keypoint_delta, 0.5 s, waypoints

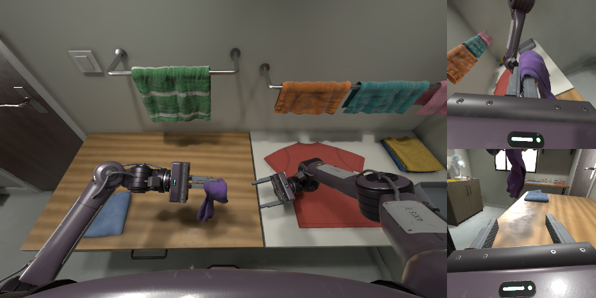R 135 653 290, -97 0 -26, -25 -14 96, 80. L -29 480 247, 100 8 -2, -6 57 -82, 4. Base. Head 0 52. Camera 1553, 0 79 61, 100 0 0

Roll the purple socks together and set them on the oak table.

R500500500 L500514502502466500499470492 B500500500 E500500
